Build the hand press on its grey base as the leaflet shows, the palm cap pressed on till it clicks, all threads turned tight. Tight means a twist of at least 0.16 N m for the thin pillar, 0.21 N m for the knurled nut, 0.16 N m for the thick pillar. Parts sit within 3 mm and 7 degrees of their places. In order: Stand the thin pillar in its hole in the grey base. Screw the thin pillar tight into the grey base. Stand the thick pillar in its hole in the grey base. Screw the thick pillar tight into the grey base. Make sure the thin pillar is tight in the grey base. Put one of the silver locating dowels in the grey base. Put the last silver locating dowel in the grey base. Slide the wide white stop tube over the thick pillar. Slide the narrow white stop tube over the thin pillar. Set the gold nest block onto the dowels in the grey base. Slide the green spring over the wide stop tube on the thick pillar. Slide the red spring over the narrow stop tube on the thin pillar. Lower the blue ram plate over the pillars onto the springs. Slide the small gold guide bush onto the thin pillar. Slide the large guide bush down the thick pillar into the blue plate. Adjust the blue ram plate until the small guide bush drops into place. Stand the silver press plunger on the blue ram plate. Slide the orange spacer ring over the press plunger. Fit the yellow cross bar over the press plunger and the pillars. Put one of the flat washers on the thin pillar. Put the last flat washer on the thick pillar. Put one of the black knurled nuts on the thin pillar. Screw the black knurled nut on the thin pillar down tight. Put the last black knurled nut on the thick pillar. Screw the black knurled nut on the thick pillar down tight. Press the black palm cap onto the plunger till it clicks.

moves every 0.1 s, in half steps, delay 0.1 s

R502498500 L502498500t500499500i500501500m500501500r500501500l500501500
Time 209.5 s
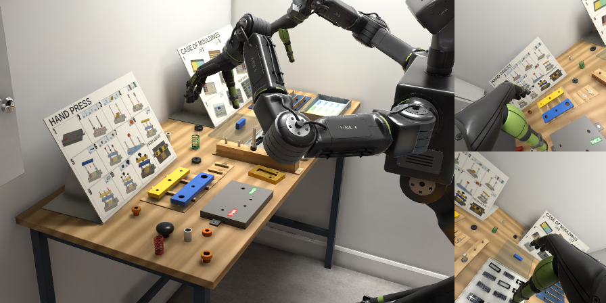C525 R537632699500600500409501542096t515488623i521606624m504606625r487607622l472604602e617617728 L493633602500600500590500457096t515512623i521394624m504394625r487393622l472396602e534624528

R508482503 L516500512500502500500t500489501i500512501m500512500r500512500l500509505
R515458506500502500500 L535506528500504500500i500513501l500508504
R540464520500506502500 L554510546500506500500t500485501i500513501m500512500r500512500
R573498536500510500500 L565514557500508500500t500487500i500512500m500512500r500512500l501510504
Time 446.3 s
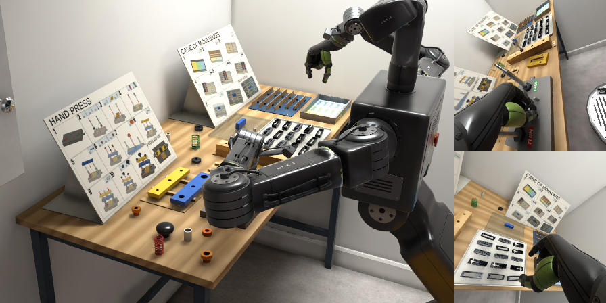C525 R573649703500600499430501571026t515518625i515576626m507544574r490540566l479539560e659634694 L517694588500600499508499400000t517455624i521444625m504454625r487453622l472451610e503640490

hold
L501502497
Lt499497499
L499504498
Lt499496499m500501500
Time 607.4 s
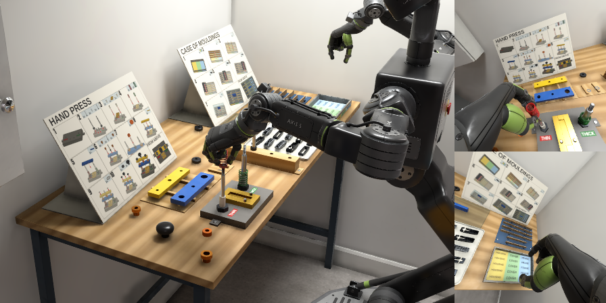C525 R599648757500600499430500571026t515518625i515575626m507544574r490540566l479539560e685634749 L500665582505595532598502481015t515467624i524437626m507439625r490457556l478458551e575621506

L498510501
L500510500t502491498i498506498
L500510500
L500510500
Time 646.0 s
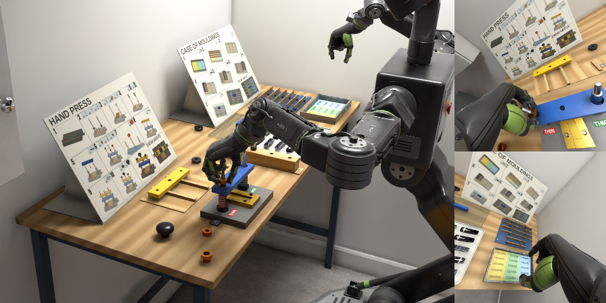C525 R599648757500600499430500571026t515518625i515575626m507544574r490540566l479539560e685634749 L500678583502600503598498482016t515470625i524438625m506438624r490457556l478458551e562629510

hold
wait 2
Lt501494499i500502500m500501500
Lt500499500i500501500m500501500
Lt500502500i500498500m500498500
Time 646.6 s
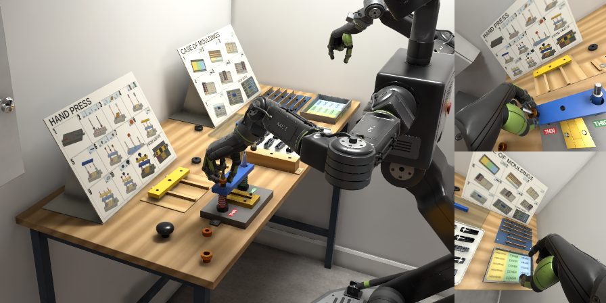C525 R599648757500600499430500571026t515518625i515575626m507544574r490540566l479539560e685634749 L500678583502600503598498482017t515470625i524438626m506438625r490457556l478458551e562629510

Lt500503500i500496500m500496500
Lt500507500i500491500m500491500r500501501l500501501
Lt500508499i500492500r500500503l500500503
Lt500505500m500494501r500501504l500501504
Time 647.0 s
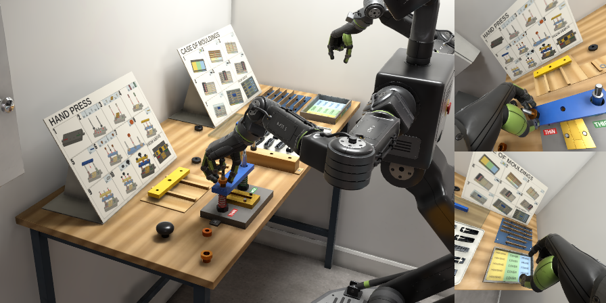C525 R599648757500600499430500571026t515518625i515575626m507544574r490540566l479539560e685634749 L500678583502600503598499482028t515476625i524432626m506432625r490457557l478459552e562629510

Lt500501500r500501503l501502506
Lt500499500i500499500r500503504
Lr500502504l501500502
L499496498r500501505l501500502
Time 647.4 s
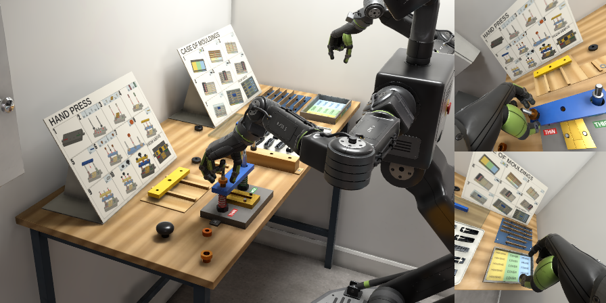C525 R599648757500600499430500571026t515518625i515575626m507544574r490540566l479539560e685634749 L500678583502600503598499482035t515479625i524428626m506429626r490459562l478461558e562629510

L500486500r500500502
L500470500r500500502
L500450500
L500436500
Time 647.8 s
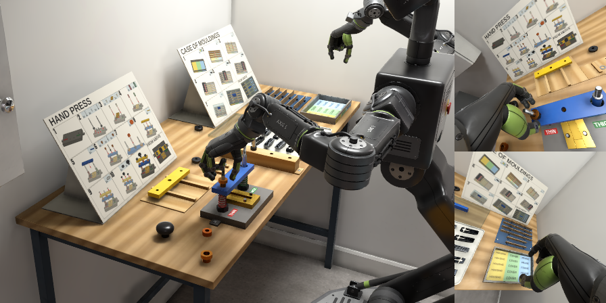C525 R599648757500600499430500571026t515518625i515575626m507544574r490540566l479539560e685634749 L500674583502600503598499482035t515478624i524428626m506428626r490460565l479460559e562629510

L501432502
L501442502
L500468500
L500490500
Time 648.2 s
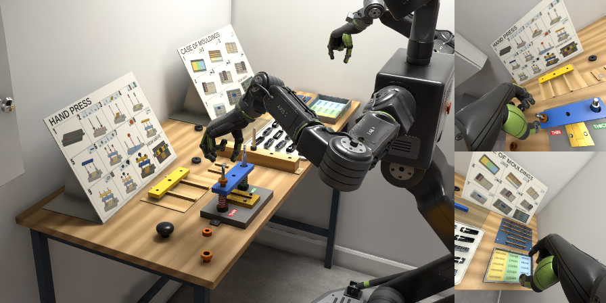C525 R599648757500600499430500571026t515518625i515575626m507544574r490540566l479539560e685634749 L500661583502600503598499482035t515478624i524428626m506428626r490460566l479460559e559630512

hold
hold
L494514474500508500500t500504500i500496500m501496500
L489530445498518501500
